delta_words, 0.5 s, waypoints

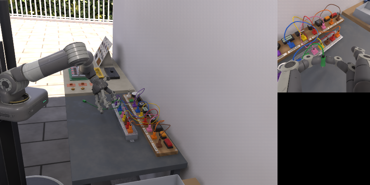R -130 714 1469, 64 71 -30, -43 0 -90, 9, tips 0 -19 157, 30 96 176, 0 14 160, -30 94 176. Base. Camera 863, 2 39 92, 100 -6 0

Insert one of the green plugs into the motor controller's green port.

R right 56 down 25 away 36 tipnear 7 cw 31 tipright 8 close 9t500505498i500500500m500492496r500500500 B500500500
